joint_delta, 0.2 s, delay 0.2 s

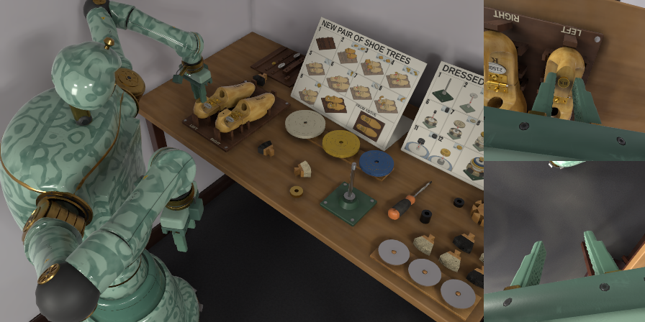R joints 143 49 -107 129 -89 104 -133, 338 -186 1120, -1 0 -100, 7 100 0, 53. L joints 66 127 -74 135 116 -79 84, 221 496 966, 5 3 -100, -78 63 -2, 23. Torso joints 299. Base. Camera 591 -801 1982, -13 70 -71, 99 13 -6

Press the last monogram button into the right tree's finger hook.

R499498500499500500501500 L502486531449548461400500 B500500500
